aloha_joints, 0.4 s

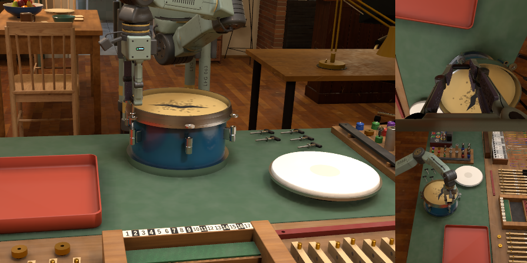R joints -23 116 86 76 -115 -99 -154, 759 -184 194, 0 0 -100, -99 -13 0, 35. Torso joints 607. Base. Camera 2029 -320 554, -92 21 -33, 21 98 4
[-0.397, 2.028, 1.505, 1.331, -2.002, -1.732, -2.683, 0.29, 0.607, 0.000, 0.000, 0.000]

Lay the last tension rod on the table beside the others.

[-0.398, 2.032, 1.504, 1.328, -2.007, -1.734, -2.727, 0.26, 0.607, 0.000, 0.000, 0.000]
